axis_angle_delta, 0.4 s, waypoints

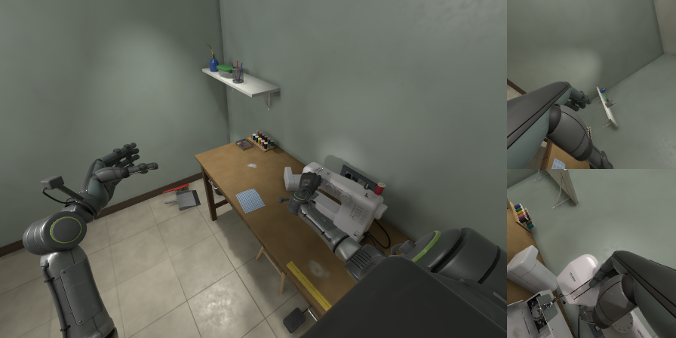R 605 -726 214, 9 -70 -70, 57 -54 61, 24, tips 18 26 148, 18 84 149, 7 52 88, -12 48 78, -26 46 71. L 699 -64 592, 20 -98 1, -98 -20 4, 114, tips 18 13 147, 25 -124 148, 5 -124 149, -15 -125 145, -33 -123 122. Head -34 38. Camera 128 -51 929, 65 -44 -62, -56 -83 0

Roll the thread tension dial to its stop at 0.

right position: -0.1 -0.2 0.7; rotation: 0.46 0.12 -0.88 0.1; gripper: 2.6; thumb: 0.0 0.0 0.0; index: -0.1 0.4 0.0; middle: 0.0 -0.1 0.0; ring: 0.0 -0.1 -0.1; little: 0.0 0.0 0.0
left position: 0.0 0.0 0.0; rotation: -0.74 -0.67 0.07 0.1
